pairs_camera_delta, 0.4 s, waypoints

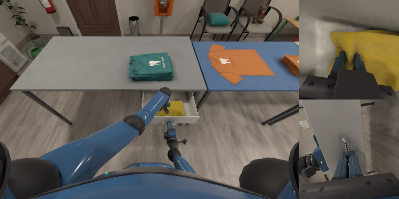R 140 171 862, 0 -67 74, 0 74 67, 8. L 98 69 947, 1 49 87, 100 -1 -1, 26. Base. Head 0 56. Camera 1505, 0 -56 -83

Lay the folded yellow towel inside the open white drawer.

R: position x=+1 y=+0 z=-2 rotation rx=+0.3 ry=-0.1 rz=+0.3 grip=-5 | L: position x=-4 y=+2 z=+1 rotation rx=+0.5 ry=-0.5 rz=+0.4 grip=+11 | base forward=+0 left=+0 turn_left=+0.0 | head pan=-0.1 tilt=+0.1
